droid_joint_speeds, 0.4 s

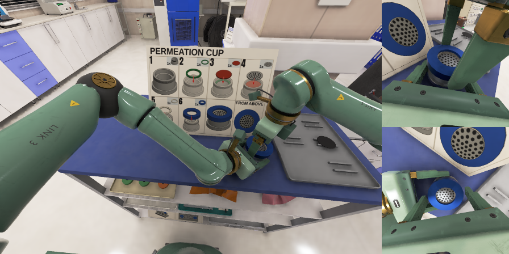R joints 81 46 -65 119 -146 135 154, 433 -197 956, -1 0 -100, 71 -71 -1, 92. L joints 102 -2 -122 108 158 59 98, 431 -194 915, 50 -78 -37, -84 -54 1, 78. Torso joints 274. Base. Camera 172 5 1308, 67 5 -74, 7 -100 0

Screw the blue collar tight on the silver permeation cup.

[0.26, 0.07, -0.31, 0.00, 0.32, -0.33, -1.53, 0.17, 0.00, 0.00, 0.00, 0.00, 0.00, 0.00, 0.00, 0.37, 0.000, 0.000, 0.000, 0.000]
